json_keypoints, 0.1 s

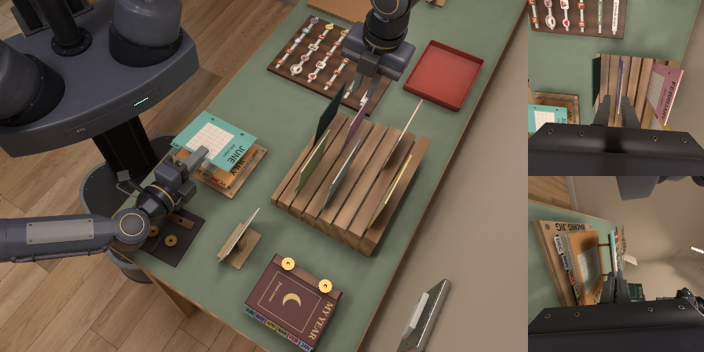R 346 112 887, -41 90 -15, -6 13 99, 2. L 477 417 1025, -4 -2 -100, 91 40 -4, 18. Base. Camera 827 -42 1654, -41 26 -87, 56 83 -1
{"right": {"points": [395.1, 3.8, 904.7, 347.1, 110.6, 876.4, 345.7, 113.5, 898.1]}, "left": {"points": [481.8, 418.7, 1144.8, 494.5, 424.5, 1024.1, 459.9, 409.1, 1025.7]}, "base": [0.0, 0.0, 0.000]}

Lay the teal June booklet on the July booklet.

{"right": {"points": [394.6, 4.8, 899.5, 346.8, 111.3, 870.1, 345.4, 114.3, 889.8]}, "left": {"points": [488.9, 424.1, 1109.2, 501.1, 429.2, 988.5, 466.5, 413.9, 990.3]}}
